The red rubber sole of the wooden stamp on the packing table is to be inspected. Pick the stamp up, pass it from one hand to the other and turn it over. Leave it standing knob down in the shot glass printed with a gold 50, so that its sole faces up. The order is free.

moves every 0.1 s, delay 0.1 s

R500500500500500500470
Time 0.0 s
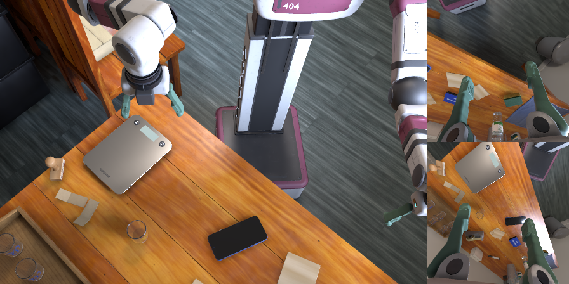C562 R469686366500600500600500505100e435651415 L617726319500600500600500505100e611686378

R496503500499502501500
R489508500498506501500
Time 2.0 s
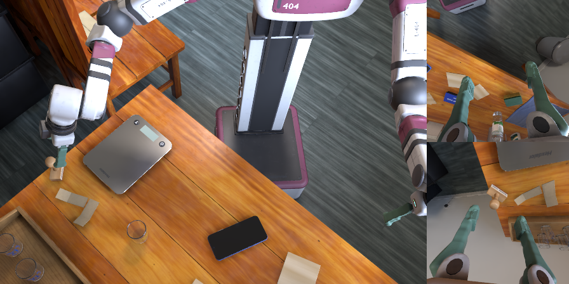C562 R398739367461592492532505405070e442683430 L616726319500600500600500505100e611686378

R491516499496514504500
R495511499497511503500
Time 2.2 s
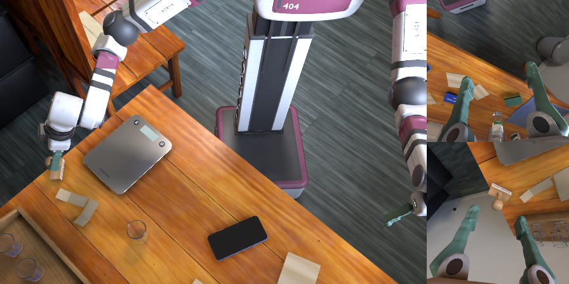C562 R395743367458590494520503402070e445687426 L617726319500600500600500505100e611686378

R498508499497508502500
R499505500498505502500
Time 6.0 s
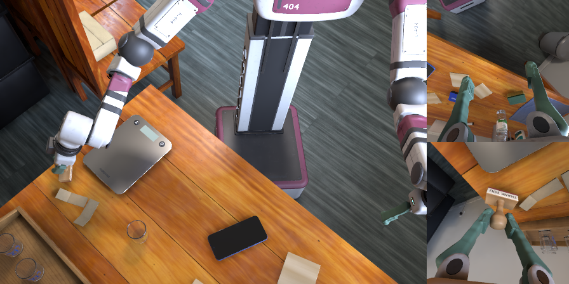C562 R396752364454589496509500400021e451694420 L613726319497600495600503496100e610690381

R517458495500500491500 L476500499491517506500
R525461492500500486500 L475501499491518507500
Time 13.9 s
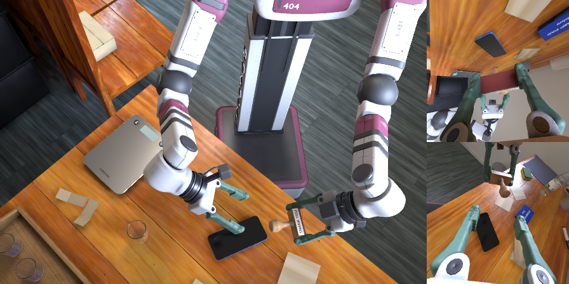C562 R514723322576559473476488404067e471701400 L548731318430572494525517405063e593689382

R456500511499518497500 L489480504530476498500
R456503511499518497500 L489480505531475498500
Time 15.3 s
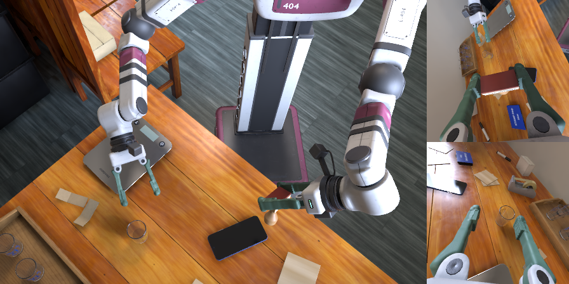C562 R455744335525548416405497470067e456701440 L531699324427565520555540573063e587668373

R493519498500512499500 L491484503523480499500
R497514498499509499500 L493486503519484499500
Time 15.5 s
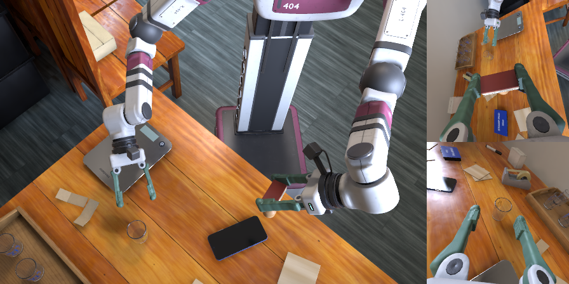C562 R453748335519547414403498478067e458703440 L529696324425563520546527585063e587667373

R499510498499506499500 L495489502515488499500
R499508498500505499500 L496492501511491500500
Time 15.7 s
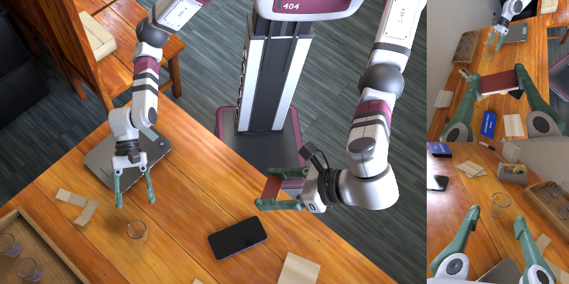C562 R452752335513547412401499485067e463707440 L527692325423560520533511594063e587668373

R499505498 L497495501508494500500
R500503499500502500500 L498498501505496500500
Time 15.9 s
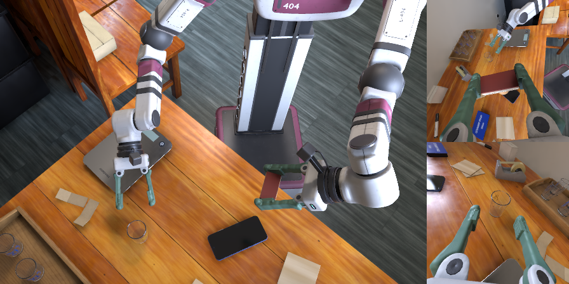C562 R452753334510546412401500489067e464708439 L526691325421559519527504596063e587669373

R500502500 L499498500502498500500
L500499500501499500500
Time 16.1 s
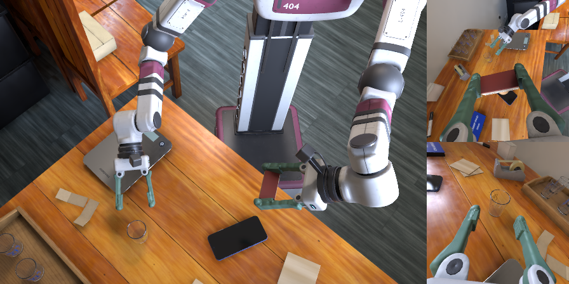C562 R452754334509546412401500489067e465708439 L526690325421558519525501597063e587669373

hold
hold
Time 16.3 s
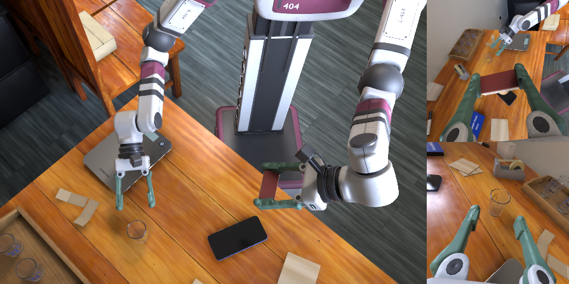C562 R452754334509546412401500490067e465708439 L526690325421558519524500597063e587669373

R501503494
R502507487
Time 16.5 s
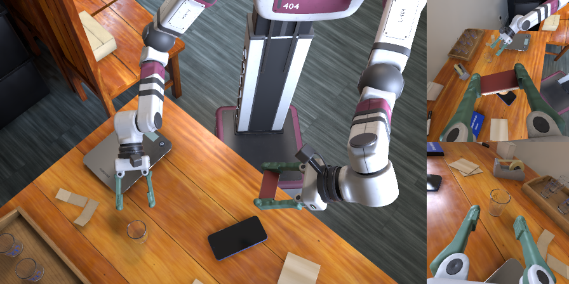C562 R452754334509546412401500490067e465709438 L526690325421558519524500597063e587669373

R502510481501500500500
R502512477
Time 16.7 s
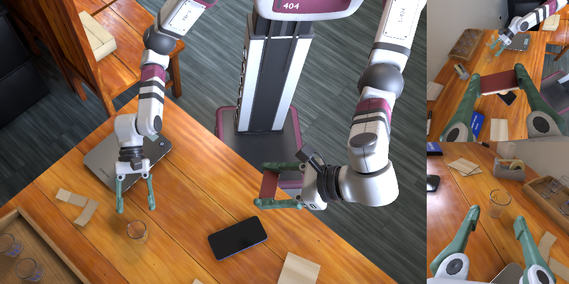C562 R452756331509546412401500490067e466709436 L526690325421558519524500597063e587669373

R503513476
R502513477
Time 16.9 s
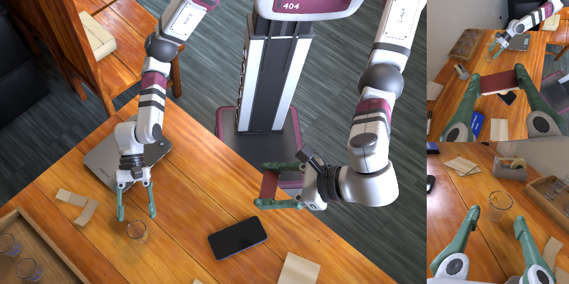C562 R453758326509547412401500490067e467709429 L526690325421558519524500597063e587669373

R501510481
R501507486
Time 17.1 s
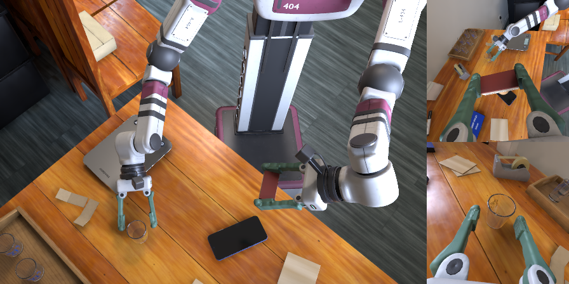C562 R453762320509547412401500490067e469709420 L526690325421558519524500597063e587669373

R501505491
R501504494
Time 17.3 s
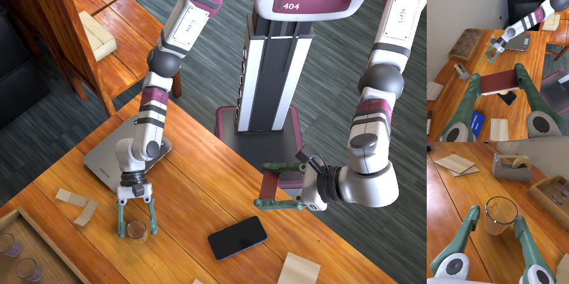C562 R453763318509547412401500490067e470709418 L526690325421558519524500597063e587669373

R500502497
hold
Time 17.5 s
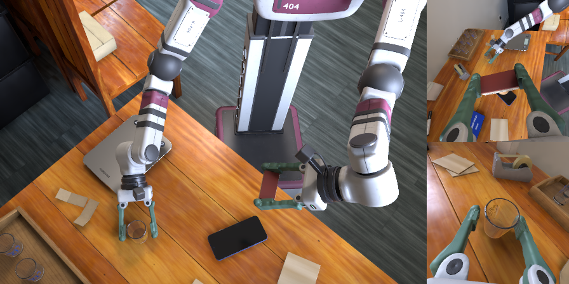C562 R454764316509547412401500490067e470708415 L526690325421558519524500597063e587669373

hold
hold
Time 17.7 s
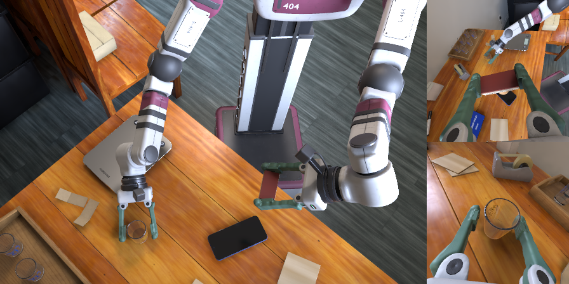C562 R454764316509547412401500490067e470708415 L526690325421558519524500597063e587669373

R500499500500500501460
R500500500500500501460
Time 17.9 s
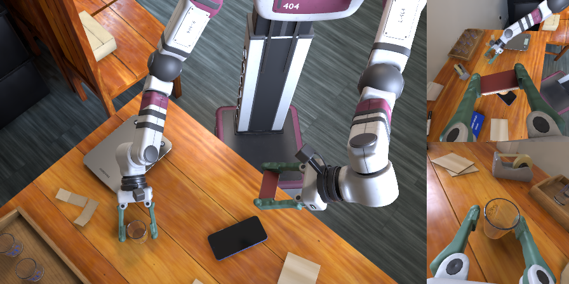C562 R454764316509547412401500490067e470708415 L526690325421558519524500597063e587669373

R500500500500501500460
R500500500500501500460
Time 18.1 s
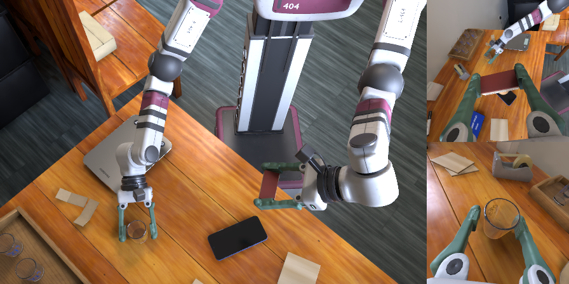C562 R454764316509547412401500490063e470708415 L526690325421558519524500597063e587669373

R500500500500500500460
R500500500500500500460
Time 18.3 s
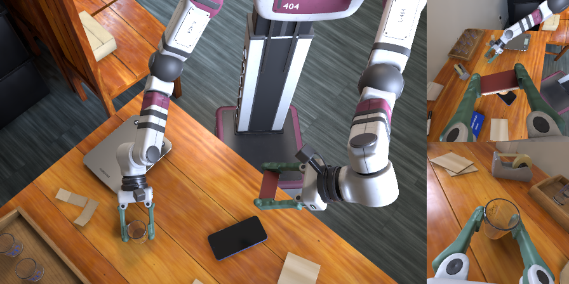C562 R454764316508547412400500491046e471708415 L526690325421558519524500597063e587669373

R500499500500500500460
R501499500500500500490
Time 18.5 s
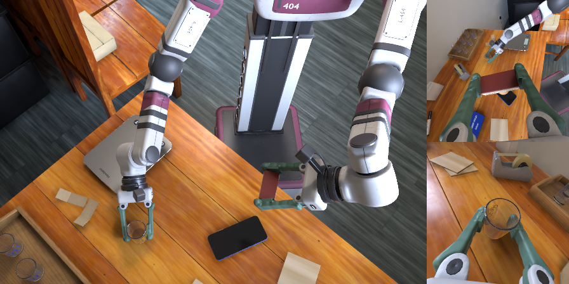C562 R454764316508547412400500490042e471708415 L526690325421558519524500597063e587669373

R500499501500500500490
R500499501500500500490
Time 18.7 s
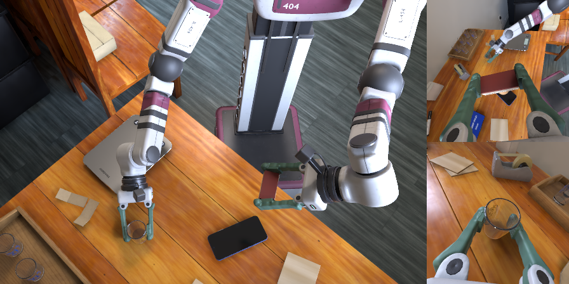C562 R454764316508547412400500490042e471708415 L526690325421558519524500597063e587669373

hold
R500500500
hold
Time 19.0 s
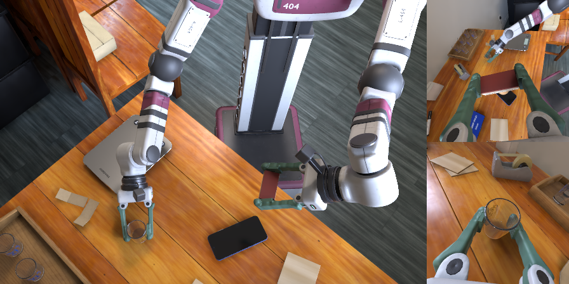C562 R454764316508547412400500490041e471708415 L526690325421558519524500597063e587669373

hold
hold
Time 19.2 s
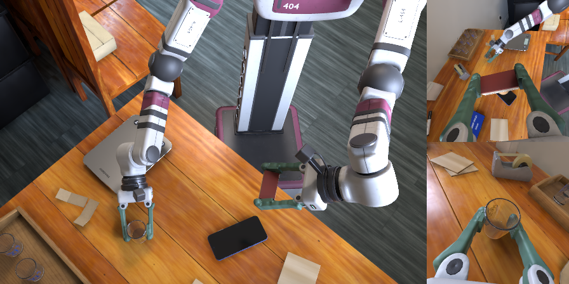C562 R454764316508547412400500490041e471708415 L526690325421558519524500597063e587669373

hold
R501494500
R501488500
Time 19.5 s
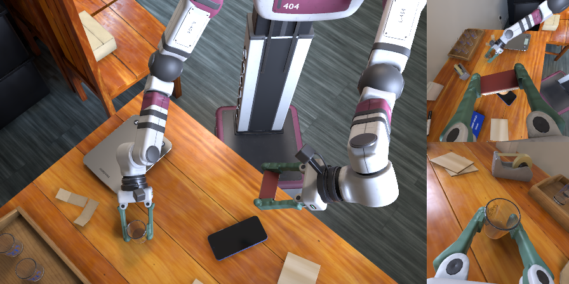C562 R454764316508547412400500490041e471708415 L526690325421558519524500597063e587669373

R502481501
R505473501500498500500
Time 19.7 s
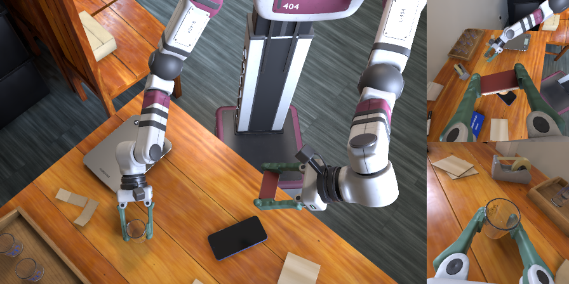C562 R454759316508548413400500490041e470709418 L526690325421558519524500597063e587669373

R513461501499491500500
R522454502499482500500
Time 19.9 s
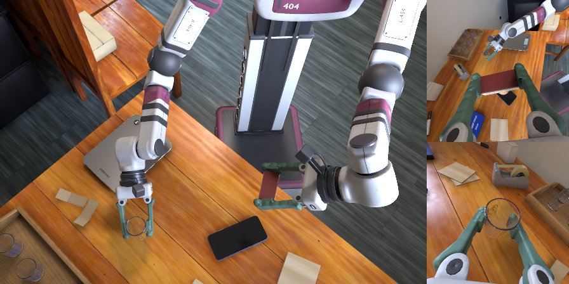C562 R455754316511548413401500488041e470709420 L526690325421558519524500597063e587669373

R535455503500476500500
R546458504500473499500
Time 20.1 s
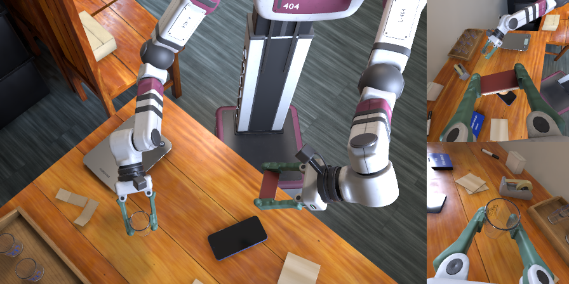C562 R461743317523548415404499473041e465707422 L526690325421558519524500597063e587669373

R554466505500472499500
R558473505500472499500
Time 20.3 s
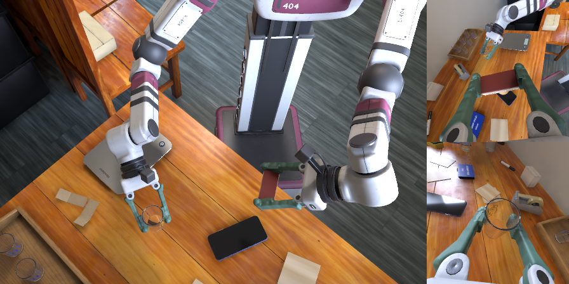C562 R471735318539548421411500455041e461704423 L526690325421558519524500597063e587669373

R561479505500473499500
R562484505500474500500
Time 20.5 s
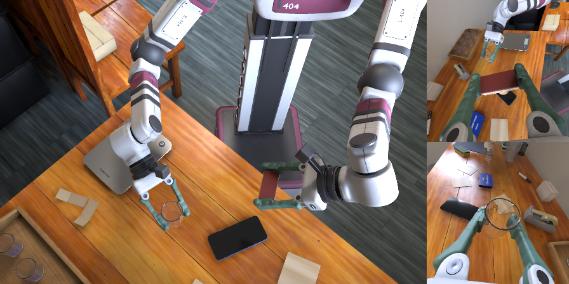C562 R487729319558548434425500434041e461703418 L526690325421558519524500597063e587669373

R563488506499475500500
R563489506500475499500
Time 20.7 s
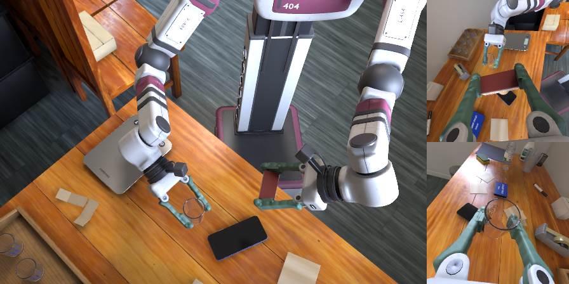C562 R500727320569548445438499422041e465704413 L526690325421558519524500597063e587669373

R559490506500475499500
R554492506500477500500
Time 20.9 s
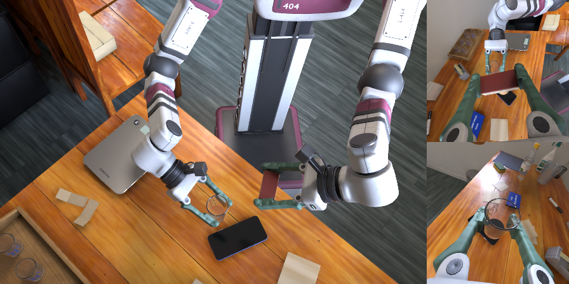C562 R513725322578547459453500412041e471705407 L526690325421558519524500597063e587669373

R544493505500480500500
R534493504500484500500
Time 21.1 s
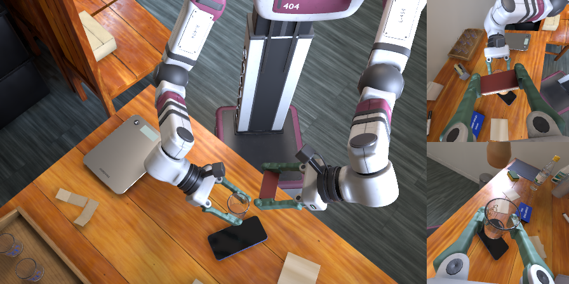C562 R521724323582548468464500407041e475706404 L526690325421558519524500597063e587669373

R524494503500490500500
R517495502500495500500
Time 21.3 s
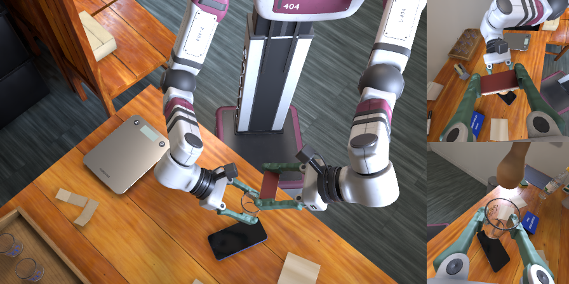C562 R529722323585548478475500403041e481705398 L526690325421558519524500597063e587669373

R511496502
R507497501
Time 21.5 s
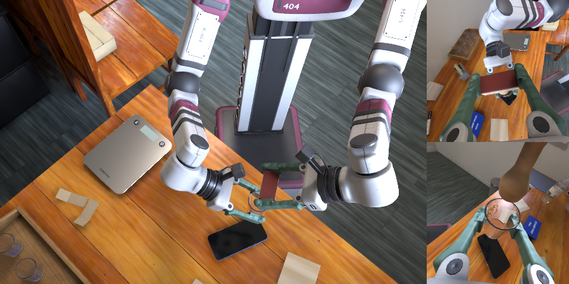C562 R531722324585548479477500403041e482705397 L526690325421558519524500597063e587669373

R504498501500500499500
R501499500
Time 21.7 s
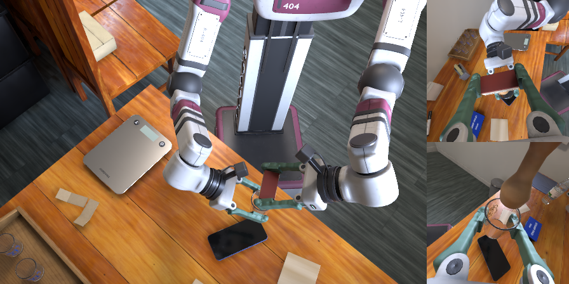C562 R533721324585548479477500403041e484705397 L526690325421558519524500597063e587669373

hold
hold
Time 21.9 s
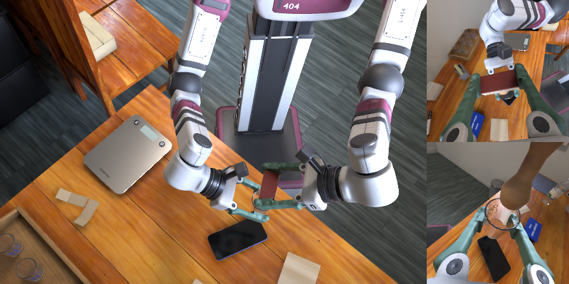C562 R533721324586547480477500403041e484705397 L526690325421558519524500597063e587669373

hold
L500508501
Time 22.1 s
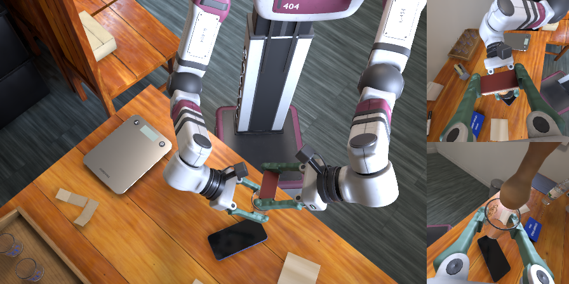C562 R532721324586547479477500403041e484705397 L526690325421558519524500597063e587669373

L500518501
L500525500
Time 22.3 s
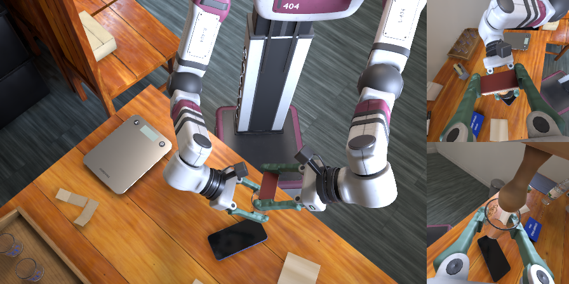C562 R532721324586547479477500403041e484705397 L526694325421558519524500597063e587670374

L501528500
L501527500
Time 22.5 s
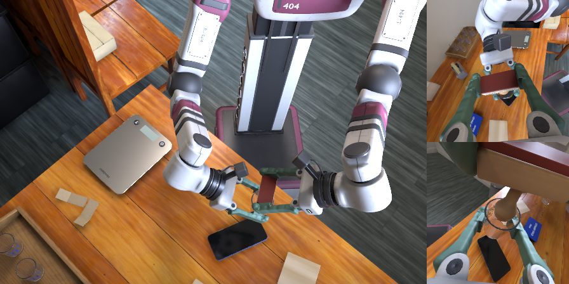C562 R532721324586547479477500403041e484705397 L526700325421558520524500597063e587671374

L500522500
L500515500
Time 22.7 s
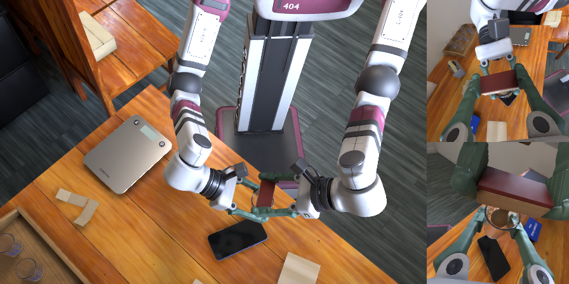C562 R532721324586547479477500403041e484705397 L526705325421558519524500597063e586671375

L500510500
L500506500
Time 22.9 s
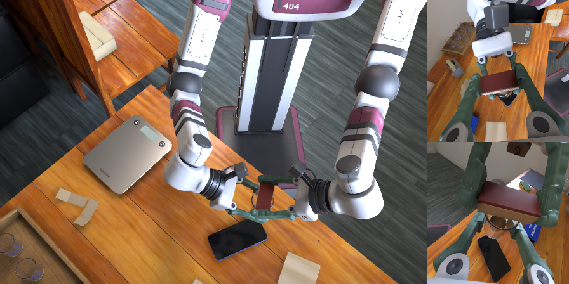C562 R532721324586547479477500403041e484705397 L526708325421558519524500597063e586671374

L500504501
hold
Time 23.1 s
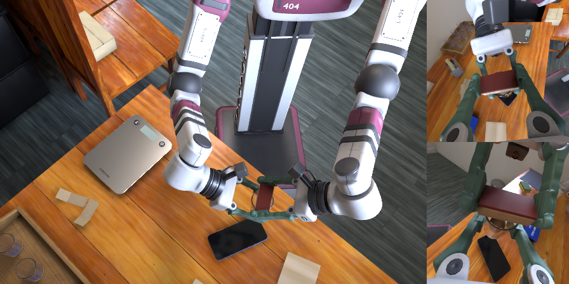C562 R532721324586547479477500403041e484705397 L526709325421558519524500597063e586671374

hold
L501501500
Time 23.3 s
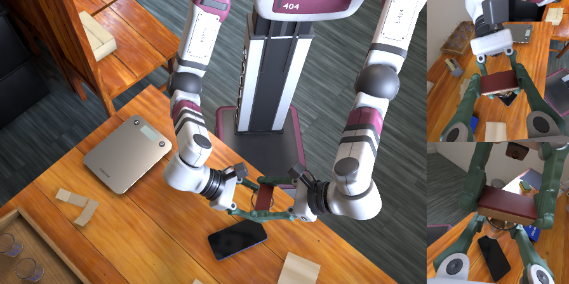C562 R532721324586547480477500403041e484705397 L526709325421558519524500597063e586671374

hold
hold
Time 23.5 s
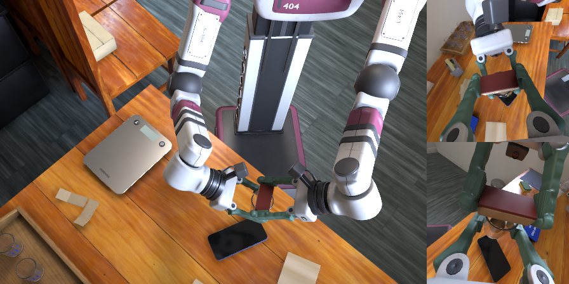C562 R532721324586547479477500403041e484705397 L526709325421558519524500597063e586671374

L500501500500500500521
hold
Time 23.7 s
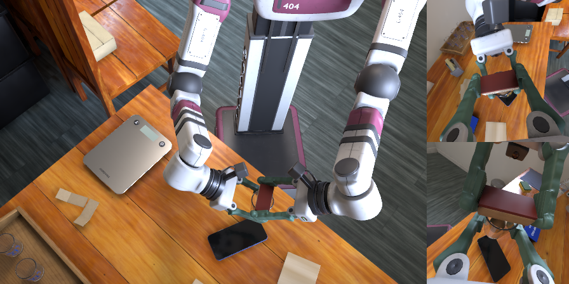C562 R533721324586547479477500403041e484705397 L526709325421558519524500597063e586670374

hold
hold
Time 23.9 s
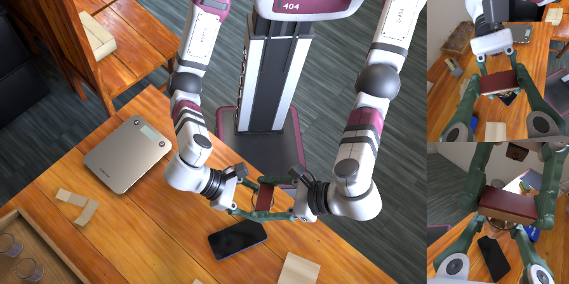C562 R533721324586547479477500403041e484705397 L526709325421558519524500597068e586670374

hold
hold
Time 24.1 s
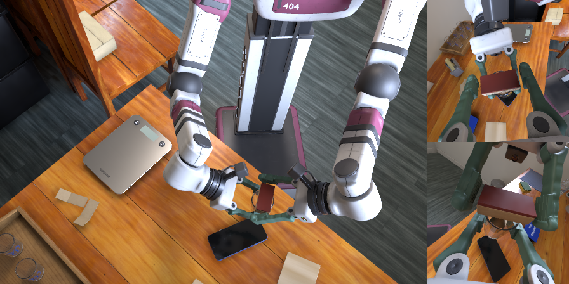C562 R533721324586547479477500403041e484705397 L526709325421558519524500597084e586670374

L501499501
L504496500
